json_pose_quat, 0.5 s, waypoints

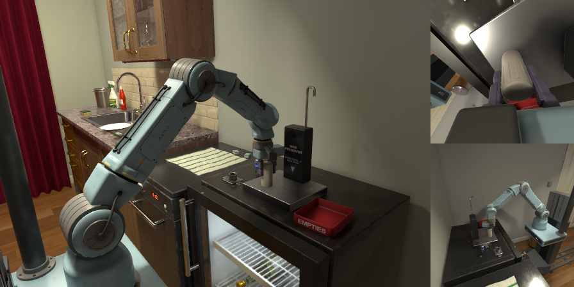R 637 54 86, 0 1 -100, 97 -24 -1, 38. Base. Camera -49 -628 474, 56 78 -28, 81 -59 -4
{"arm": {"position": [0.637, 0.054, 0.086], "rotation": [0.004, -0.786, -0.618, -0.001], "gripper": 0.038}, "base": [0.000, 0.000, 0.000]}

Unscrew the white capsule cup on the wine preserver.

{"arm": {"position": [0.642, 0.037, 0.086], "rotation": [-0.001, -0.384, -0.923, 0.002], "gripper": 0.029}}
